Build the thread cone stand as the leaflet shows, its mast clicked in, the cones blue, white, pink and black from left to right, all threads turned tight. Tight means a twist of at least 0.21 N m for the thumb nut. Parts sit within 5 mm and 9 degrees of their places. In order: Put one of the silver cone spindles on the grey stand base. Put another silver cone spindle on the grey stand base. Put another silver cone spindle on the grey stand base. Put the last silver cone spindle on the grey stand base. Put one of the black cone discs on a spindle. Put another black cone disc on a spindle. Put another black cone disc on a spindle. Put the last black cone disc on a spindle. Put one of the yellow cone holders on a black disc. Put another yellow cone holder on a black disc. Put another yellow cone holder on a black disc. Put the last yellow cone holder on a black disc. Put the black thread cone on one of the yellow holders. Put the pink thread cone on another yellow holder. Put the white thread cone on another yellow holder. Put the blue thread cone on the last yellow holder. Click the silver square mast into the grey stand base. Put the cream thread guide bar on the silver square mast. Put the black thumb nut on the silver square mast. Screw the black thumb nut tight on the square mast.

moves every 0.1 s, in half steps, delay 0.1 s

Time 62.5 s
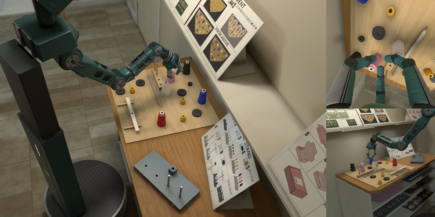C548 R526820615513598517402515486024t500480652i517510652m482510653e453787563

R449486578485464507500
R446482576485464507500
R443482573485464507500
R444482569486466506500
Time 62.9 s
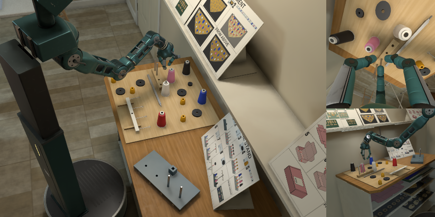C548 R515817631504600507409507460024t500480652i517510652m482510653e453780573

R443484564486466506500
R454500550489474506500
R475524529494486503500
R492534509499494501500
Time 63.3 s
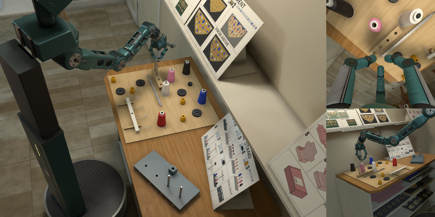C548 R506817640500600500417500444024t500480652i517510652m482510653e452775580

R499520501
hold
hold
hold
R501520499
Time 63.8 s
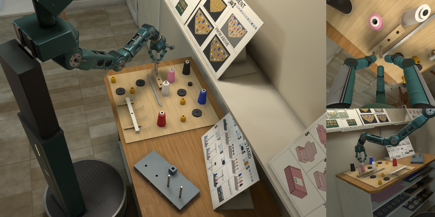C548 R505820641500600500418500443024t500480652i517510652m482510653e451775580

R500540497
R500550497
R500542500
R500526500
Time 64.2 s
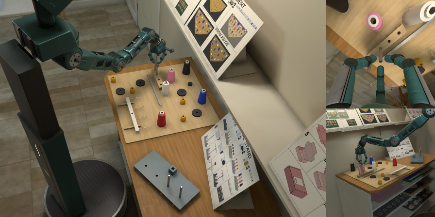C548 R505827641500600500418499443024t500480652i517510652m482510653e450777579

hold
hold
Rt500502500i498499500m503498500
Rt500505500i496498500m505497500
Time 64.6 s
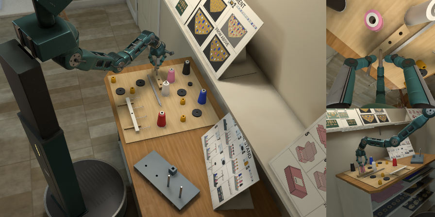C548 R505830641500600500418500443024t500480652i517510652m482510653e450777579

Ri496497500m505497500
Rt500505500i495497500m505497500
Rt500505500i495497500m505497500
Rt500505500i495497500m505497500
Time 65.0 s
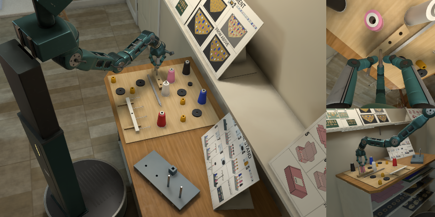C548 R505830641500600500418500443013t500485652i513507653m487507653e450777579

Rt500505500i495497499m505497499
Rt500504498i493496496m507496496
Rt500513492i482490487m519489487
Rt500522485i472484477m528484476
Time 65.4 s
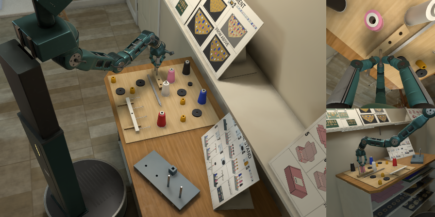C548 R505830641500600500418500443006t500488653i510506653m490506654e450777579

R500498500t500524484i470483475m530483474
R500486500t500522485i471483476
R500472500m529483476
R500462500t500522486
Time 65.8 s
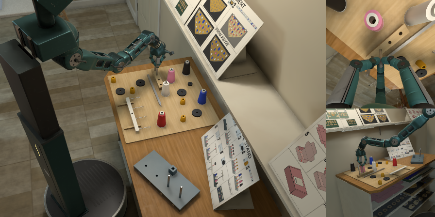C548 R505829641500600500418500443003t500490651i509505652m492505652e450777579

R500458500
R500460500
R500466500
R500480500
